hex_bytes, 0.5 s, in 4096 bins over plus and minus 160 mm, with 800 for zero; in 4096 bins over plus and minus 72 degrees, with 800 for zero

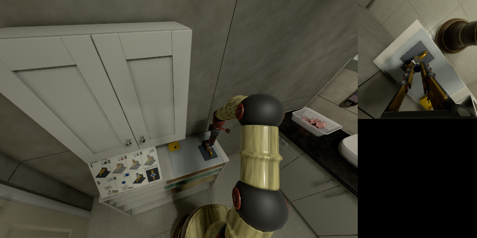R 258 787 547, -1 100 0, -35 0 -94, 21. Camera 965, 0 70 71, 100 0 0

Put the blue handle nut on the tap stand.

7FF7F9802803803E2EFFF
